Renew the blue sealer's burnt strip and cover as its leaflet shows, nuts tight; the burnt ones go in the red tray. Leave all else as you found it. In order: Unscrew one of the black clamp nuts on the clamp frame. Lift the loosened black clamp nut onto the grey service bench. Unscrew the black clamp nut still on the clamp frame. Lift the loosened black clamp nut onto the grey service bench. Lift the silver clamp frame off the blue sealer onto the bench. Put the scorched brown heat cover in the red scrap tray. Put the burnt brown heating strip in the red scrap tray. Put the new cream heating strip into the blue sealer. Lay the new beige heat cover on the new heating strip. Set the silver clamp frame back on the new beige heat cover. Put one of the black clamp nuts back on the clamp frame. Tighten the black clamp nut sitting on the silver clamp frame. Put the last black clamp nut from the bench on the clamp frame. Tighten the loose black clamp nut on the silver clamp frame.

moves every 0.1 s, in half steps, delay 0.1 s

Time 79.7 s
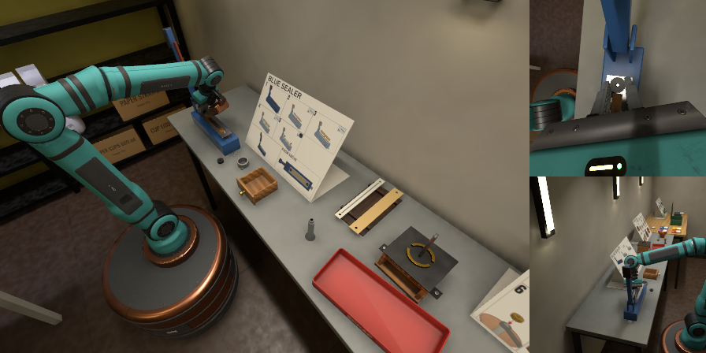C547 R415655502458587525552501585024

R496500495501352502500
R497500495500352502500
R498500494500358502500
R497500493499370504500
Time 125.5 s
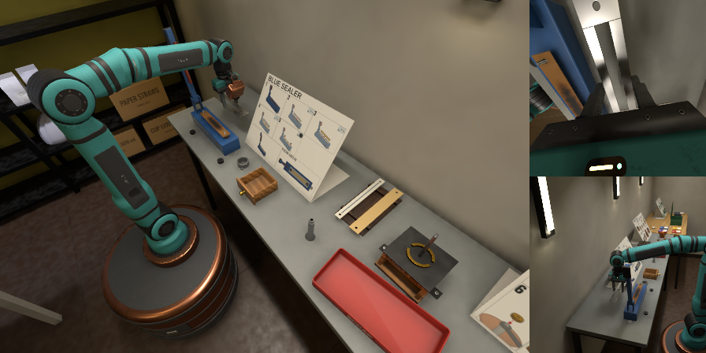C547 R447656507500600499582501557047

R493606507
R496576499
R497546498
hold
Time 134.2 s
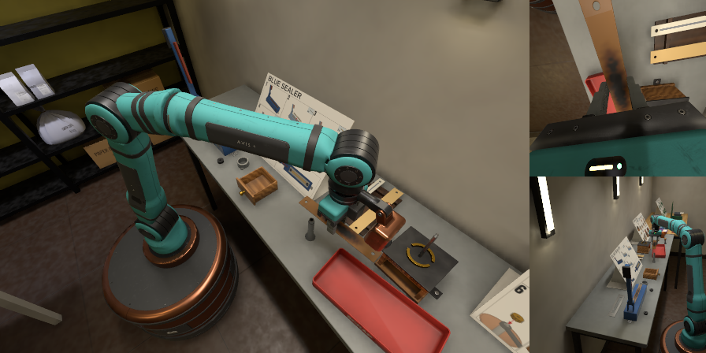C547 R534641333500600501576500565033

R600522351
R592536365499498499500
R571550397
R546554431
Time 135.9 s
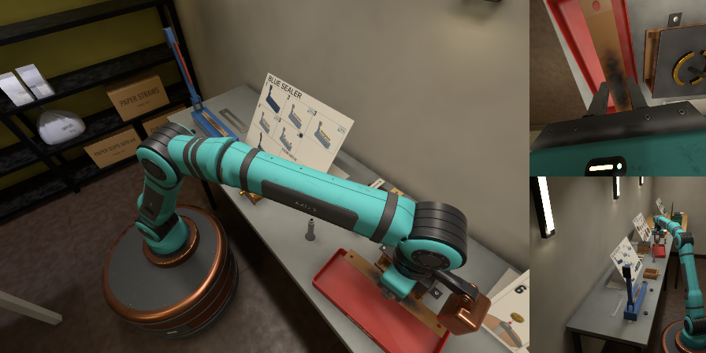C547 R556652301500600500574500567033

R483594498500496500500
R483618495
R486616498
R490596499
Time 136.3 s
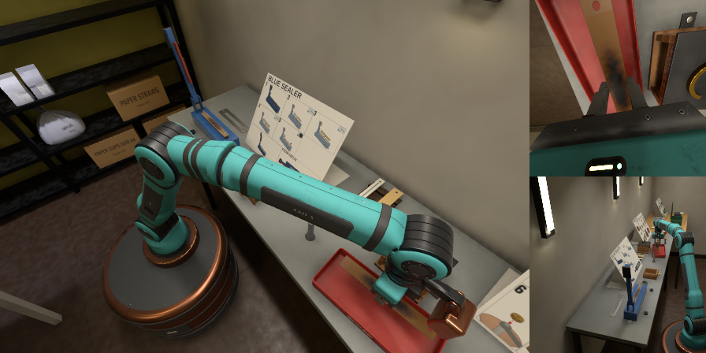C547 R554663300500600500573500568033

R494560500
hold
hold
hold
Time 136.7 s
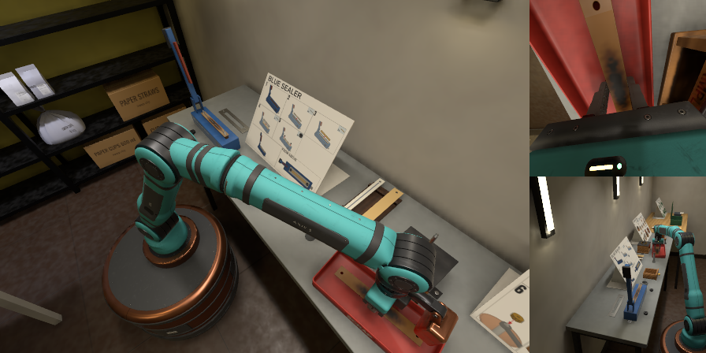C547 R553676300500600500573500568033

hold
R497498500500500500510
R497496500500500500505
hold
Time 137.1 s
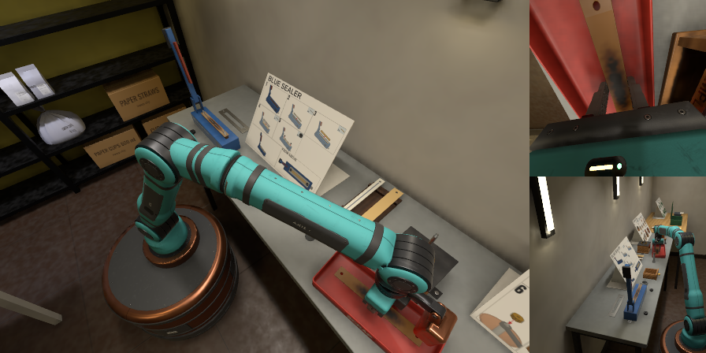C547 R553676300500600500573500568034

hold
R497494500
R497476500
R497448500
R493408507
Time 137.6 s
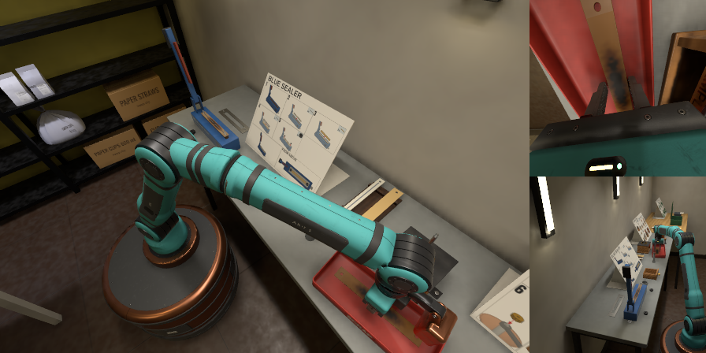C547 R553676300500600500573500568038

R485374519
R466356545
R449354572
R426378603500502500500
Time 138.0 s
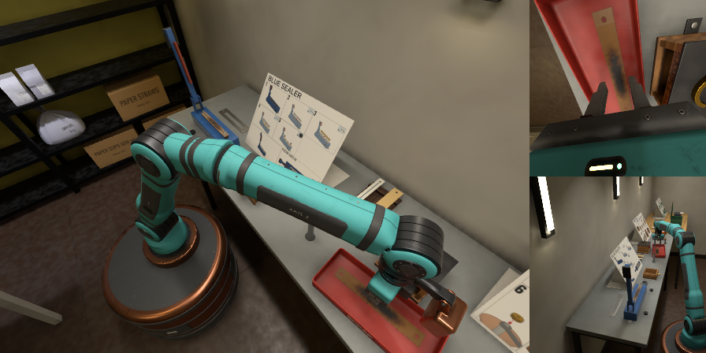C547 R552660303500600500573500568038

R411404627
R399436644500504500500
R394460650
R390478655503504500500
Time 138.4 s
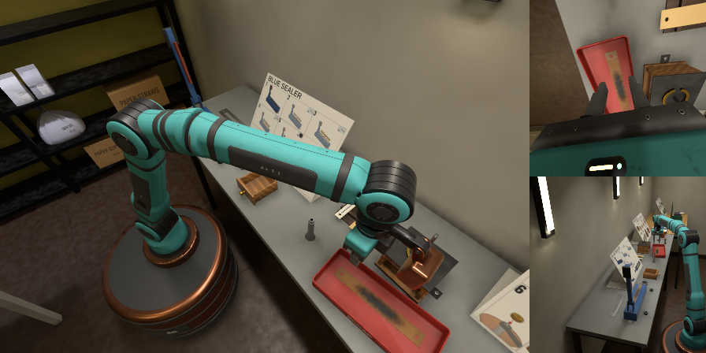C547 R540644320500600499574501568038

R389490656503504500500
R388496657
R387498657501504501500
R388498657
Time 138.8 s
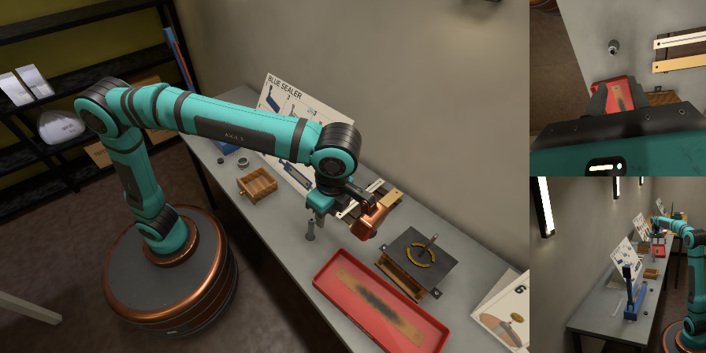C547 R524641344500600500575500566038

R389498658502504501500
R388498657
R389498658501504498500
R388496657501504498500
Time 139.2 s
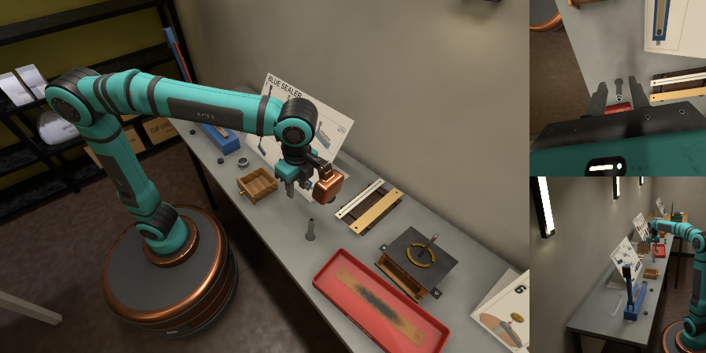C547 R507641368500600499576500565038

R389496657
R390496658502504501500
R389498657502504501500
R389498658502504501500
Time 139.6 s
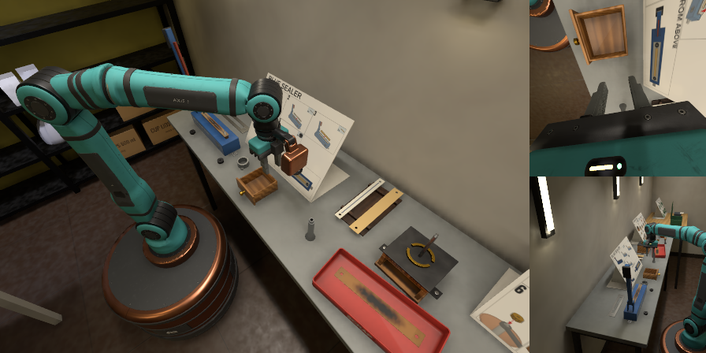C547 R490641392501600499577500563038

R389498657
R390498658503504500500
R389498657
R389498657502504501500
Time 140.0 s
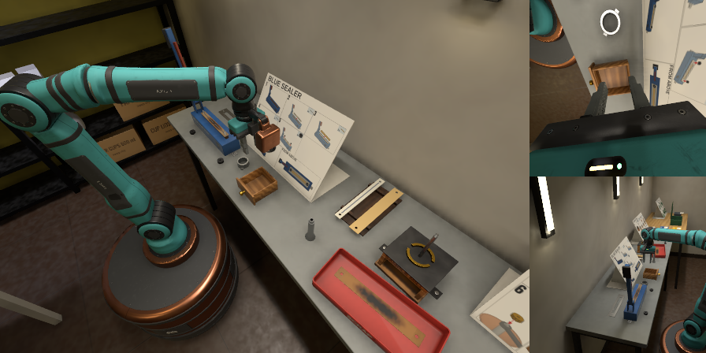C547 R476641413500600499579500562038

R389496660502504501500
R388498659
R389498660503504502500
R390500657
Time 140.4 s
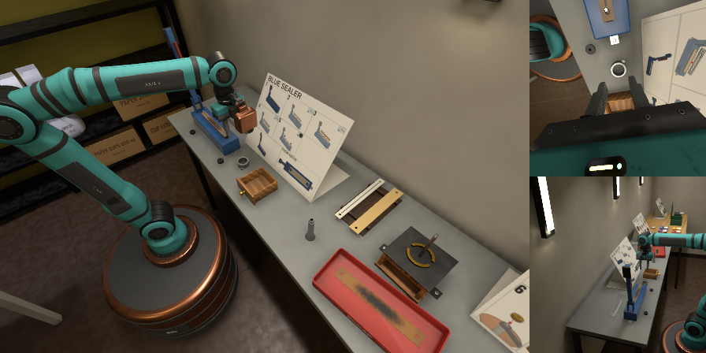C547 R457641441501600498580500560038

R390506658503504502500
R394522655
R399538646502504501500
R419564617
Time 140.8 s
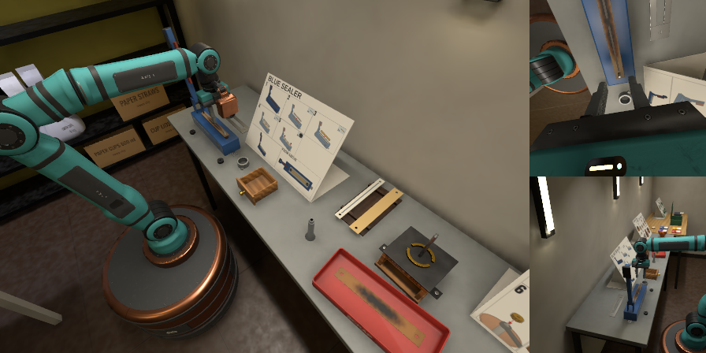C547 R440642464500600499581500558038

R443580580
R470582543
R486572520
R495548507
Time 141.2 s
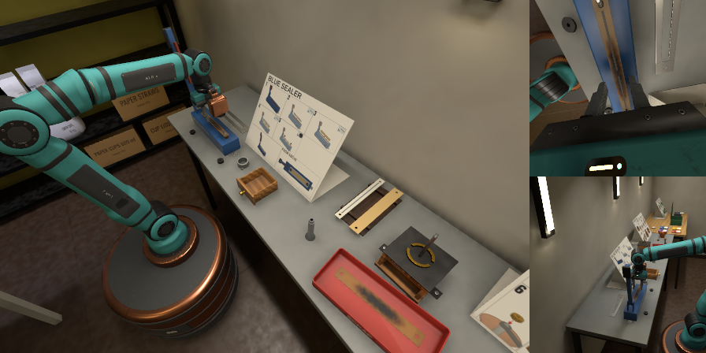C547 R430653479500600499582500557038

hold
hold
hold
hold
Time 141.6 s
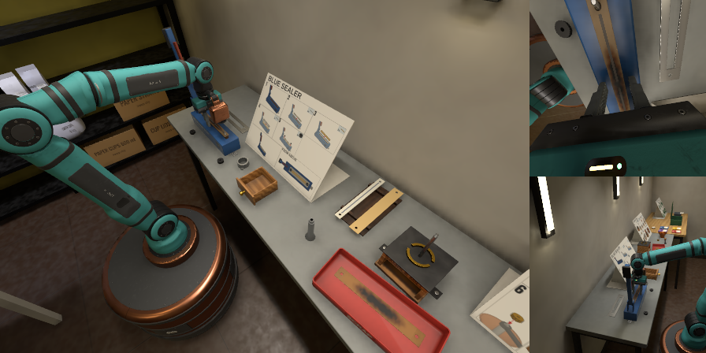C547 R429659480500600499582501557038

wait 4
R501498498
hold
hold
R498498499501500498462
hold
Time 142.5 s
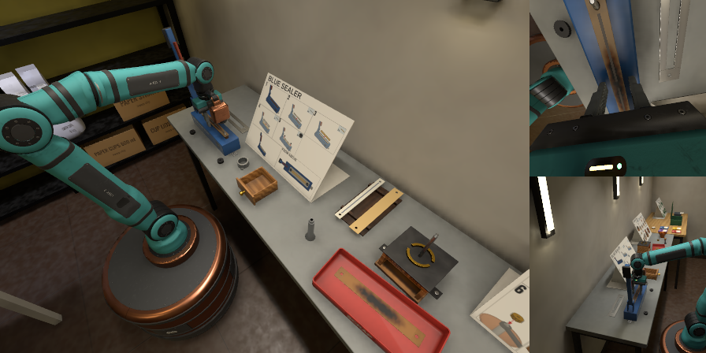C547 R430659480500600499582500557038

hold
hold
R500490497
R500476497
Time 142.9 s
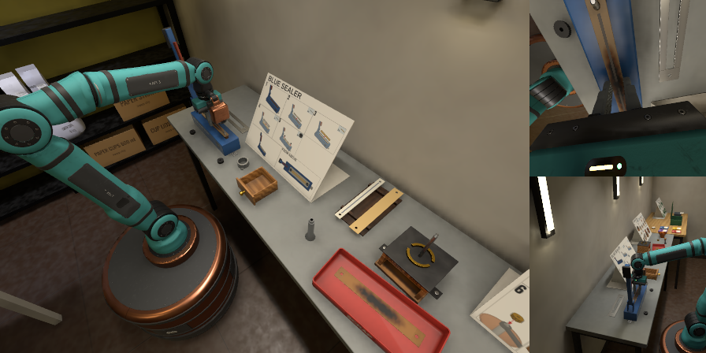C547 R430659480500600500582500557021

R500460497
R498448499
R498450499
R498464499
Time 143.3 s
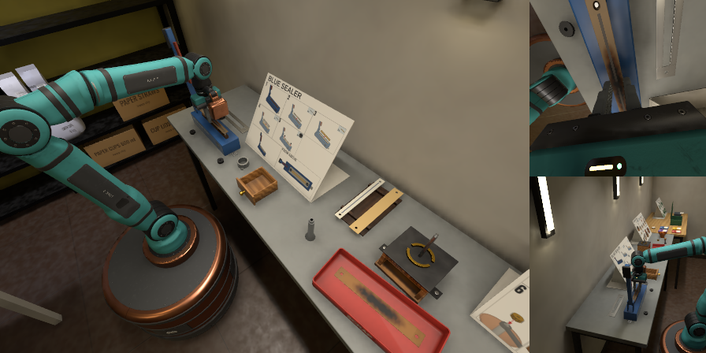C547 R430654480501600500582500557021

hold
hold
hold
hold
R504478491
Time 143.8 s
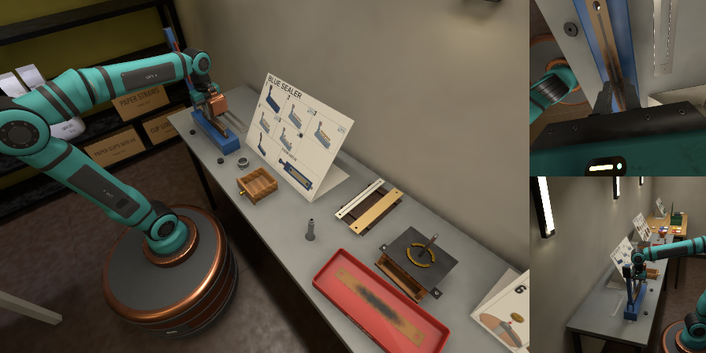C547 R430651480500600500582500557021

R513460478
R535446444
R555448407500498500500
R576460375
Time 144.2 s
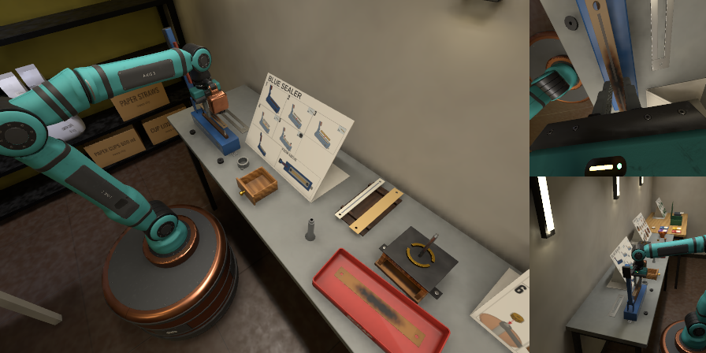C547 R432646476500600500582500557021

R586472357500496500500
R592484347
R595492344498496499500
R596496340
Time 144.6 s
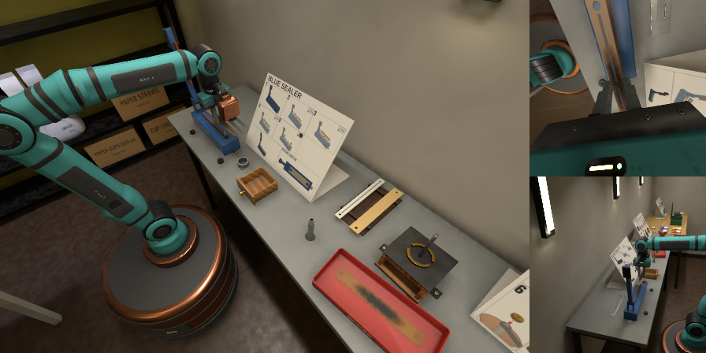C547 R444642458499600501581500559021

R598498336497496498500
R600498335
R600500333497496498500
R601500333
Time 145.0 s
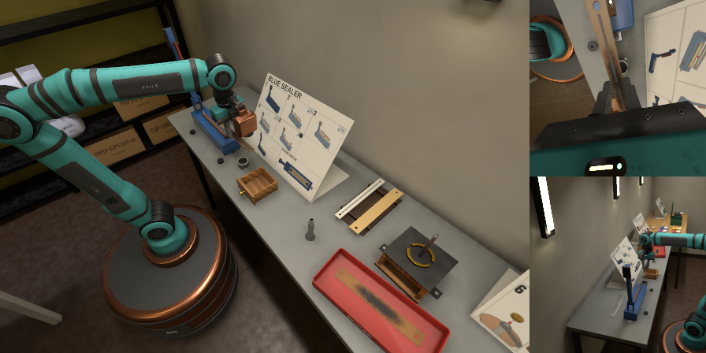C547 R461641431499600501580500560021

R600498332497496498500
R601498333
R600498332497496500500
R601500333497496500500
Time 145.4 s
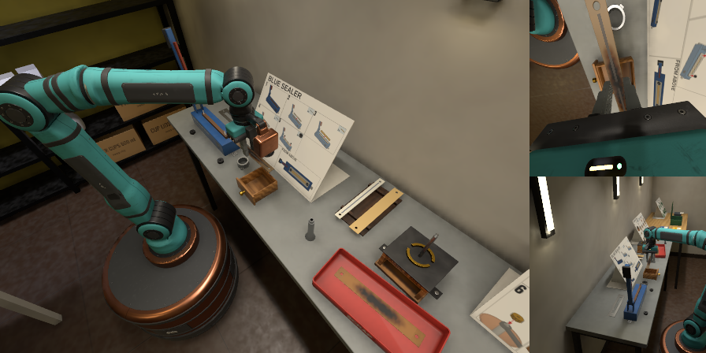C547 R476641406500600501579499562021

R600500332497496500500
R601500332498496499500
R599498333498496499500
R600498334498496499500
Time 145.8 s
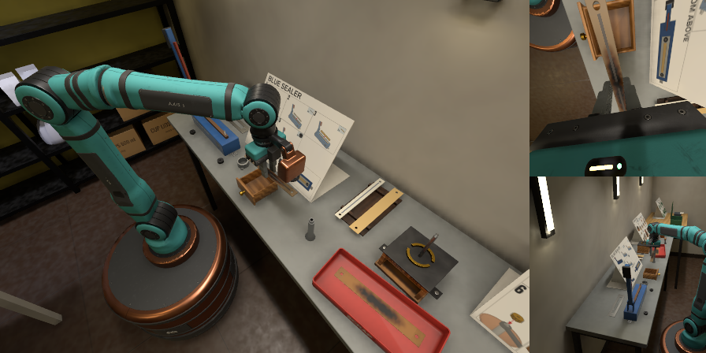C547 R492641381500600501577500563021

R599500333
R600500333498496499500
R601500334
R600500333498496499500
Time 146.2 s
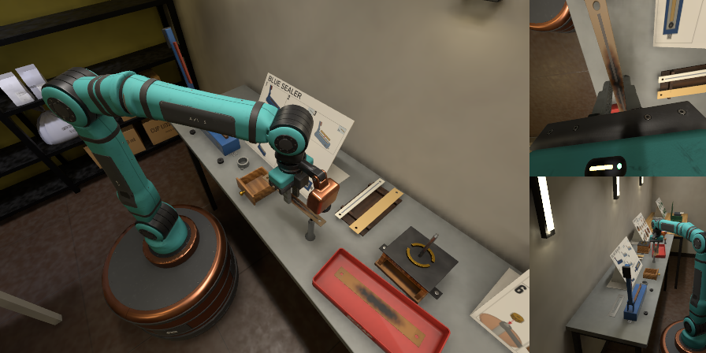C547 R507641356500600501576499565021

R599498335497496500500
R599500334497496500500
R599500335497496500500
R600502335499496499500
